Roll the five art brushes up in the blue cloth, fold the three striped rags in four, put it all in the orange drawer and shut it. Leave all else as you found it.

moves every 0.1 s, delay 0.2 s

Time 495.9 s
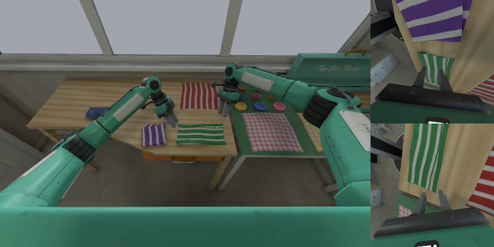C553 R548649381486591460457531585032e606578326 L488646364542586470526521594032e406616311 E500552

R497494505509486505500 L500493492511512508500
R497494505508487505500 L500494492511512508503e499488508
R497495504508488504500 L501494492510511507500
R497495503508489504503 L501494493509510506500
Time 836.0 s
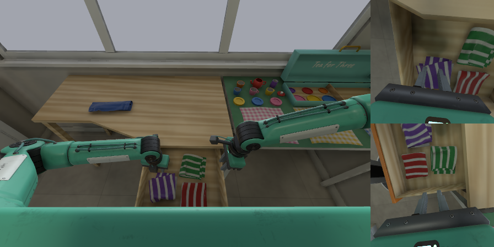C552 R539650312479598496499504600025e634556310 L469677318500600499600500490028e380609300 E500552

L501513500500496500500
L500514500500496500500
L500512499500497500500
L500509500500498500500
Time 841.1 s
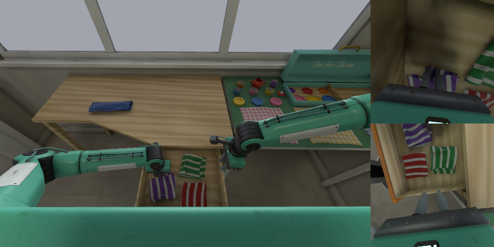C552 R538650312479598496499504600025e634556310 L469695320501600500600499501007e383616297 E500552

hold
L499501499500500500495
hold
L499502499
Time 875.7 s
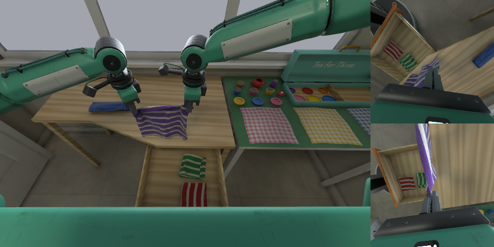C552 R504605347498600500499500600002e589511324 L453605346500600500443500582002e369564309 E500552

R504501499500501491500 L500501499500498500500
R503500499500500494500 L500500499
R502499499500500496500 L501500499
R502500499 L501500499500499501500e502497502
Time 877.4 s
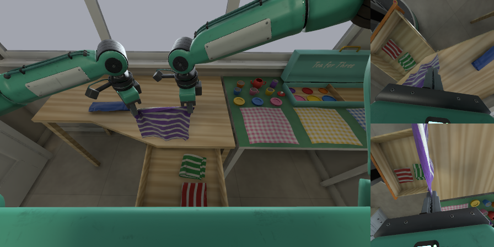C552 R505607348510599500500500600002e580510326 L452607348500600500439500580002e370565309 E500552

R501508509 L501508510500496500500
R501507511 L501507510500496500500
R501507511 L501507511500496500500
R501506512 L501507512501497500500
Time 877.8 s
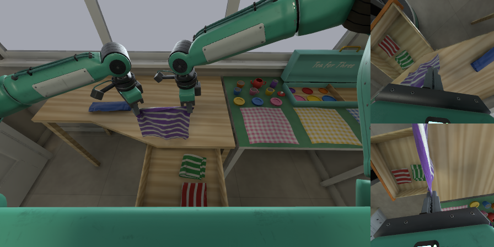C552 R505610352510599499500501600002e579513327 L453610352500600500435500576002e371566310 E500552

R501506513501499500500 L501507513501497500500
R501507515e494508504 L501507514500496500500
R501508515 L501507515500496500500
R501508515 L501508516500496500500
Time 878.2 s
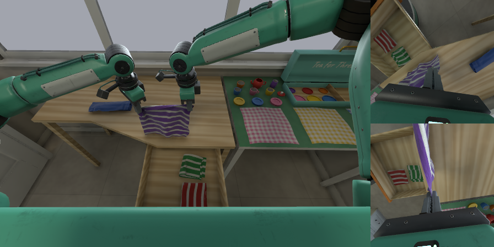C552 R505613357510599500499500600002e578517329 L453613357500600500432500573002e373568312 E500552

R501508515 L501508516501496500500
R501509516 L501509516501496500500
R501510517 L501510516500496500500
R501511517 L501511517500496500500
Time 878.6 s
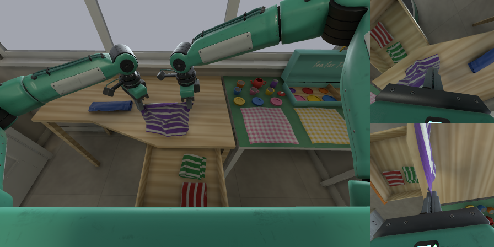C553 R505617364510599500499500600002e576521331 L453617364500600500428500569002e376569314 E500552

R501512518e491513506 L501512518500496501500
R501512518 L500512518501495501500
R501511517 L501512517501495500500
R502512516 L501512516501496500500
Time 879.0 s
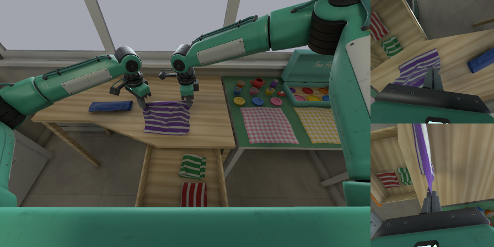C553 R505622372510599500499500600002e573526333 L453622372500600499424500565002e379572316 E500552

R501511516 L500511516500496500500
R501511515 L500511515500497500500
R501511515 L500511515500497500500
R501511515 L501511514501497500500
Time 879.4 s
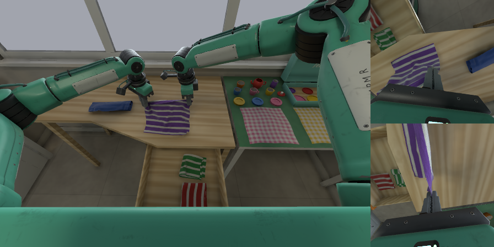C553 R505628380510599500499500600002e571532335 L453628380500600500420500560002e383574318 E500552

R501511514e489514504 L501511514501496500500e511502507
R501511514 L501511514
R501510513 L500510514500497500500
R501509512 L501509512500497501500
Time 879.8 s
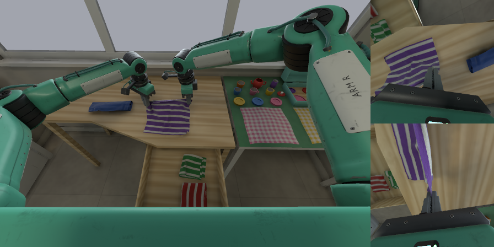C553 R505633385510599500499500600002e567538336 L453633385500600500417500556002e387575320 E500552

R501507510 L501507510
R501505506 L501505506501499500500
R501502503 L500503504501499500500
R501500501
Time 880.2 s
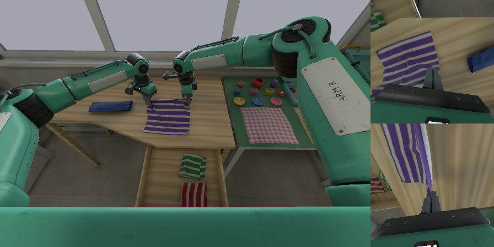C553 R505637390510599500500500600002e565542337 L453637390500600500416500554002e390577322 E500552

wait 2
R501499499
L500500499
R500502500 L500502502500499500500
R499505500 L499505504500498500500
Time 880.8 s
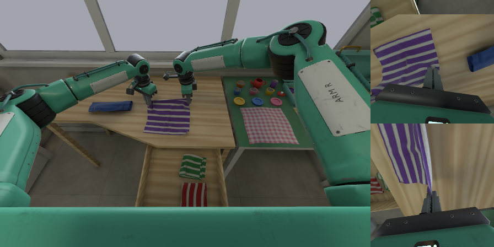C553 R505638391510599500500500600002e565543337 L453638391500600500415500553002e390577322 E500552

R499509500 L499508506500498500500
R499510501 L499510507500498500500
R498510501 L499510506500498500500
R498509499 L499509503
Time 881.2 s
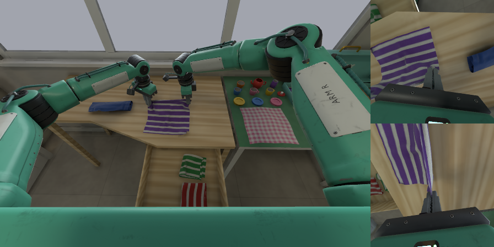C553 R504641392510599500500500600002e564546337 L452641393500600500414500551002e392579323 E500552

R498509495 L498508499
R499508492 L498507495
R499507487e504510501 L498506490500502500500
R499506484 L498505487500503500500
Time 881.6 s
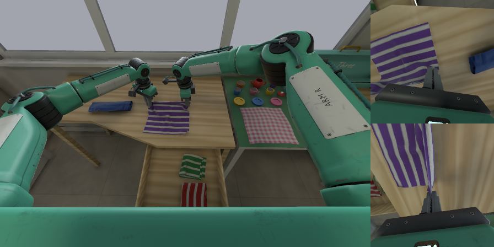C553 R503645391510599500500500600002e563548337 L451645395500600500413500550002e392580322 E500552

R499507482 L498506487500503500500
R499507483 L499506487500503500500
R499510484 L499508487500503501500
R500511485 L499510487500503501500
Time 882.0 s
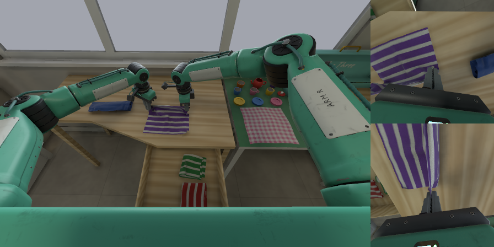C553 R502648384510599500500500600002e565549338 L450648389500600500416500554002e389582320 E500552

R500513486 L500512488500503500500
R500514487 L500512489500503500500
R500513488 L500511489500503500500
R500511488 L500511489500503500500
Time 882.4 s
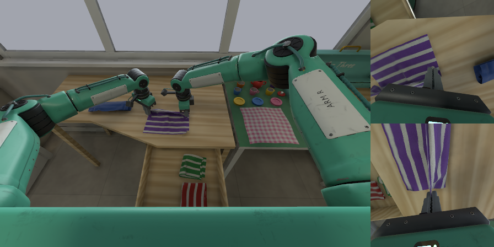C553 R502654379510599500500500600002e566551338 L450653385500600500418500558002e387584318 E500552

R500510489e497504500 L500509490500503500500
R500509490 L500506491500503500500e499501499
R500507491e498508500 L500505491500503500500e499500499
R500506492e502512500 L500504492500502500500e498500498
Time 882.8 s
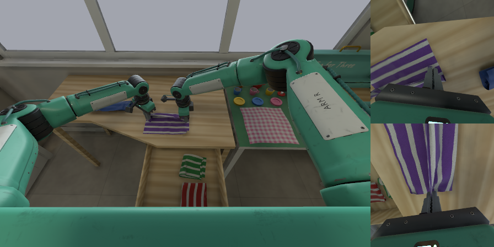C553 R501658375510600500500500600002e565552338 L450656381500600500421500561002e385586316 E500552

R501507492e502514501 L500504492500502500500
R501505493e503511501 L501503493500502500500
R501503492500500500500e503509500 L501503492500502500500
R501502491 L501503491500502500500
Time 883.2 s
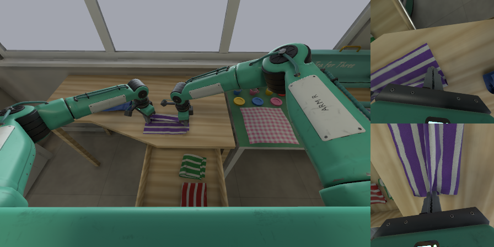C553 R501661372510599500500500600002e567556338 L449659378500600500423500563002e383586315 E500552

R501502491 L500502491500502500500
R501501491 L500502490
R501501491 L500502491500501500500
R501501492 L501501492
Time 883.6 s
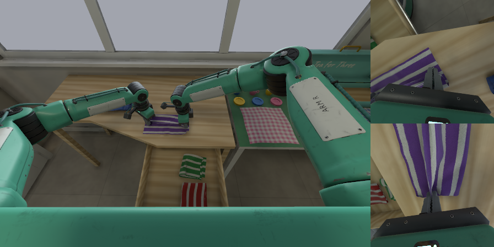C553 R501662368510599500500500600002e568556338 L449660375500600500424500566002e382587314 E500552

R501501494 L501500494500501500500
R501500495 L501500496
hold
hold
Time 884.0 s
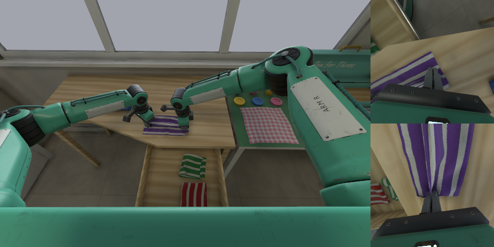C553 R501663366510599500500500600002e569556338 L449661372500600500425500566002e381587313 E500552

hold
hold
L501498499
hold
L501498499
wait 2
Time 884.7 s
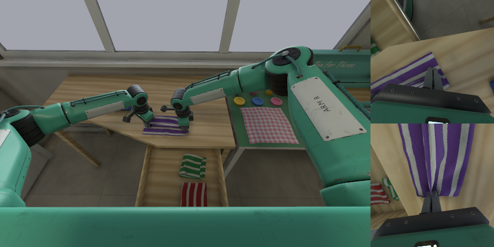C553 R501663366510599500500500600002e569556338 L450661372500600500425500566002e381587313 E500552

R500499498 L501499498
R500499497 L501499496500501500500
R500499495 L500499495
R500499494 L499499494500502500500
R500500494 L499499494
R500500494 L500499494
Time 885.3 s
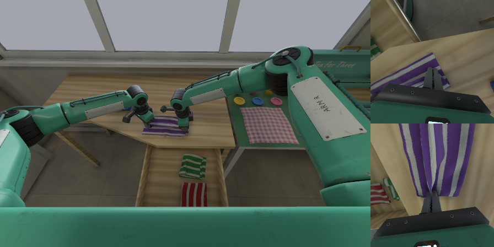C553 R501663365510599500500500600002e569556338 L449661371500600500426500568002e380587312 E500552

R500499494 L500499494500501500500
R500499494 L500499494
R500499495 L500499495500501501500
hold
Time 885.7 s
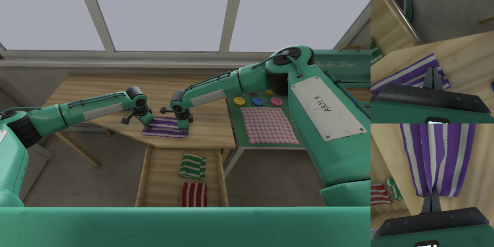C553 R501663362510599500500500600002e569556338 L449661369500600500427500569002e379587311 E500552

R501499498
hold
hold
hold
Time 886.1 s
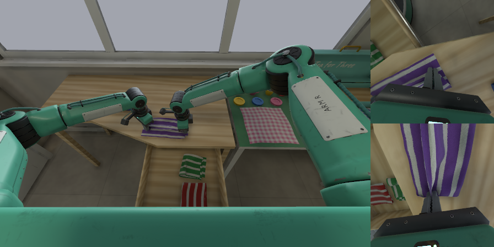C553 R501663362510599500500500600002e569556338 L449661368499600500428500569002e379587311 E500552

R500499499500500500505 L501498499501500500510
L501499498501500500505
R501499499500500500504 L500499498500500500497
R501499499
R501499498500500500505 L501499499500500500504
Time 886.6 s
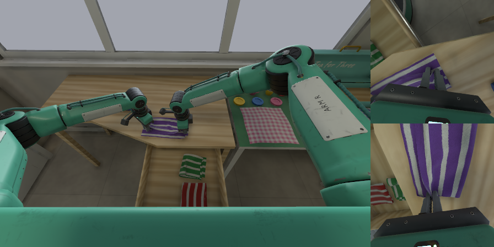C553 R501663362510599500500500600008e569556338 L449661368500600500428499569004e378587311 E500552

L501499499
R501499498500500500504 L501499499500500500505
hold
hold
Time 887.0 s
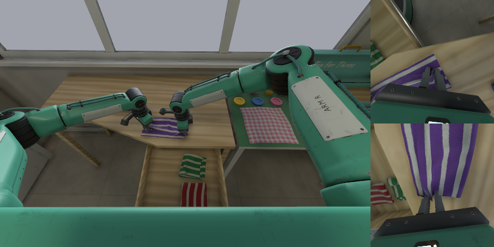C553 R501663361510599500500500600017e569556338 L449661368500600500428500569018e378587311 E500552

hold
R501499498500500500504 L501499498500500500504
hold
R501498498 L500498498
R501496498 L500496498
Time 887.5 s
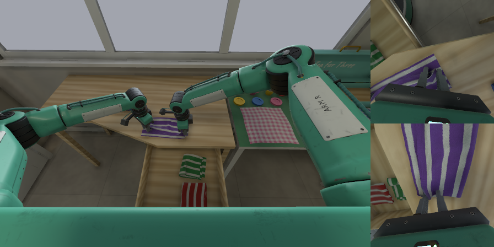C553 R501663361511599499500501600020e569556338 L449661368500600500428500569022e378587311 E500552

R500494497 L501494498
R501491497e499494500 L501492497
R501489497500500500503 L500490497500500500503
R501488496 L500489497
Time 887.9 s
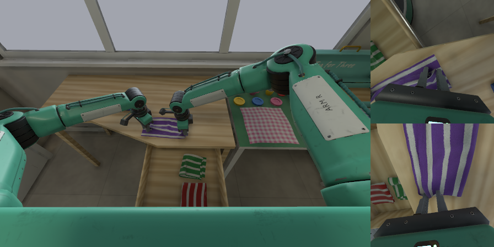C553 R501661360511599499500501600020e569554338 L449659367500600500428500569022e378586311 E500552

R501489495 L500489497
R501490496 L500490497
R502491496 L500491498
R503492495500500501500 L500492499500498500500
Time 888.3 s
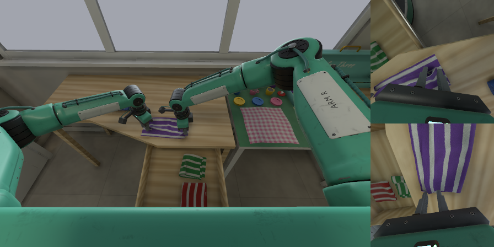C552 R501656359511599500500500600023e570550338 L449655366500600500428500569025e376584310 E500552

R505493493500500502500 L500492500500495500500
R507493492500500502500 L500492501500492500500
R510493492500500503500 L500492502500489500500
R513493491500500504500 L499493502500486500500
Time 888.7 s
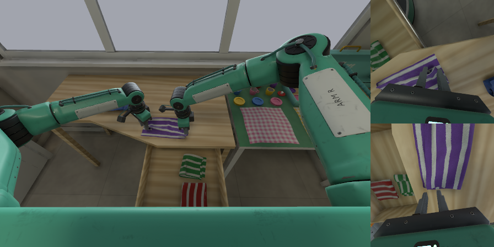C553 R502654357509600500500501600023e574548337 L448653366500600500424500566025e376584310 E500552

R515493490500500504500e521492496 L499493502500484501500
R516493489500500504500 L499493502500483501500
R517493489500500505500 L499493503501483500503
R518494488500500506500 L498493503500482500500
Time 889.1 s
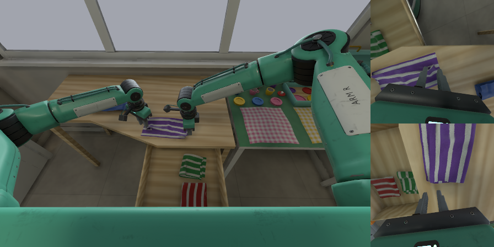C553 R508651353503600500500500600023e583545336 L448650368500600500411500546025e376583310 E500552

R519494488500500506500 L499493502500483500500e502497502
R520495488500500505500 L499494502500484500500
R520495488500500506500 L499495502500485500500
R520495488500500506500 L499497502500487500500
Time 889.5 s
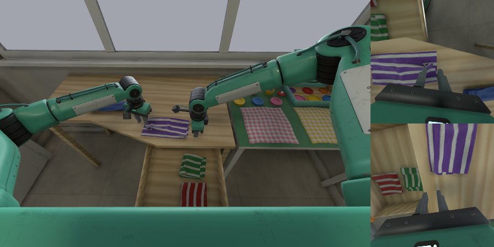C553 R514649349496600500500500600023e595543332 L447648369500600500403500526028e375583310 E500552

R520494488500500506500 L499497501500490500500
R520495489500500505500 L499497500500493500500
R518495489499500505500 L500498500
R517496490499500505500
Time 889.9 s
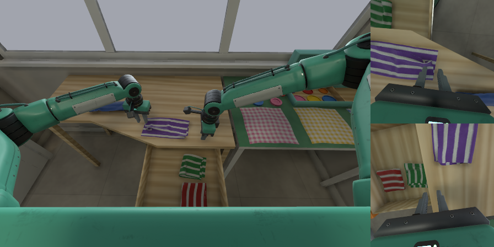C552 R522647345487599500500500600023e608543327 L446647370500600500400500509028e375583310 E500552

R516496491500500505500e524500486
R515497492500500505500e520500487
R512497493500500504500e519503488
R510498493500499503500e518507489
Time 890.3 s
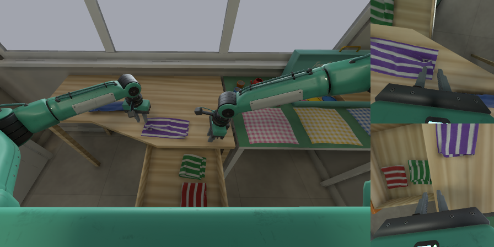C552 R529645342480598500500500600023e619543321 L446647370500600500400500507028e375583310 E500552

R508498494500500502500e514510491
R505499496e512510493 L500499499
R502499497500500501500e506511496
R501499499
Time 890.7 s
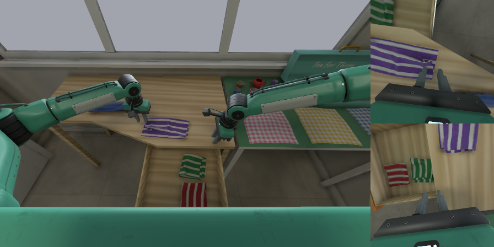C552 R533645340476597500500500600023e625547317 L446647370500600500400500507028e375583310 E500552

hold
hold
hold
hold
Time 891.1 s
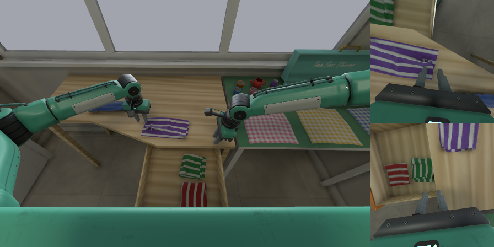C552 R534645339476597500500500600023e626548316 L446647370500600500400500507028e375583310 E500552

hold
hold
L499499499
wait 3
L502500499500497500500
L503500499500494500503
L504500498501492500500
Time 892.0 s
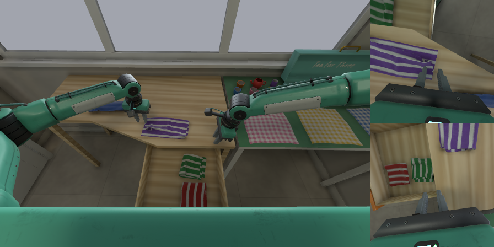C552 R534645339476597500500500600023e626548316 L446647370500600500400500507028e375583310 E500552

L504500498501491500500
L505501498500489500500
L506501498500488500500
L507501498500487500500
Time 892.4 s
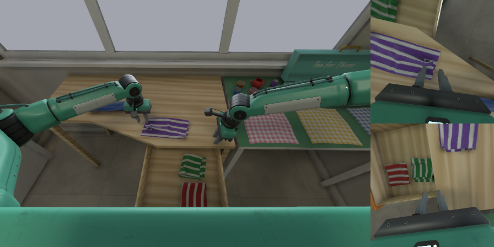C552 R534644339476597500500500600023e626548316 L448647370500600500400500493031e376584311 E500552

L507501498500486500500
L507502499500484500500
L507502498500484500503
L507502498500484500500
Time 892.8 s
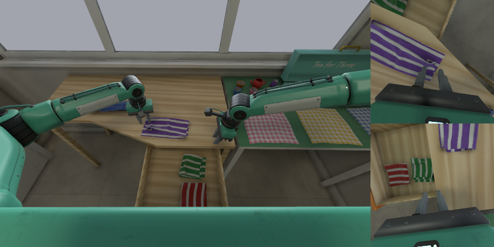C552 R534645339476597500500500600023e626548316 L450648370500600500404500472031e378586311 E500552

L508502498500484500500
L507502498500484500500e507503504
L507502498500484500500e506502504
L506502499500485500500
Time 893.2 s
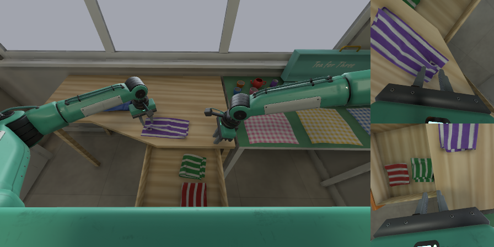C552 R534645339476597500500500600023e626548316 L453649369500600500411500454034e380588312 E500552

L506502499500486500503
L506502499500486500500
L506503498500485500500
L506504498500484500500
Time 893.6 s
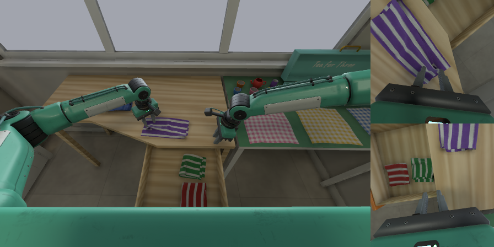C552 R534644339476597500500500600023e626548316 L456650369500600500424500435037e382589313 E500552

L506505498500483500500
L507506499500483500500
L507506499500483500500
L507505499500482500503
